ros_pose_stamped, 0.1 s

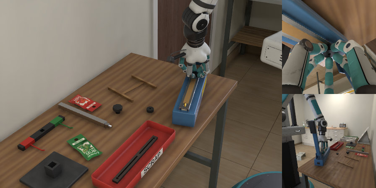R 412 224 93, 17 -25 -95, 34 -89 30, 20, tips 0 -19 145, 18 -6 146, 9 15 144, -10 14 144, -19 -4 145. Base. Camera -346 1079 731, 66 -52 -54, -63 -78 -3
pose: {position: {x: 0.4121, y: 0.2237, z: 0.0930}, orientation: {x: 0.971, y: 0.182, z: 0.062, w: 0.143}}
gripper: {position: 0.0196}
thumb: {thumb_x: 0.0000, thumb_y: -0.0189, thumb_z: 0.1450}
index: {index_x: 0.0183, index_y: -0.0060, index_z: 0.1458}
middle: {middle_x: 0.0092, middle_y: 0.0149, middle_z: 0.1443}
ring: {ring_x: -0.0097, ring_y: 0.0139, ring_z: 0.1436}
little: {little_x: -0.0190, little_y: -0.0044, little_z: 0.1445}
base: {forward: 0.0000, left: 0.0000, turn_left: 0.000}

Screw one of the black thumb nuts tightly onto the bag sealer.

pose: {position: {x: 0.4109, y: 0.2248, z: 0.0940}, orientation: {x: 0.928, y: 0.339, z: 0.039, w: 0.153}}
gripper: {position: 0.0248}
thumb: {thumb_x: 0.0000, thumb_y: -0.0219, thumb_z: 0.1450}
index: {index_x: 0.0203, index_y: -0.0060, index_z: 0.1448}
middle: {middle_x: 0.0109, middle_y: 0.0172, middle_z: 0.1441}
ring: {ring_x: -0.0127, ring_y: 0.0159, ring_z: 0.1436}
little: {little_x: -0.0220, little_y: -0.0054, little_z: 0.1445}
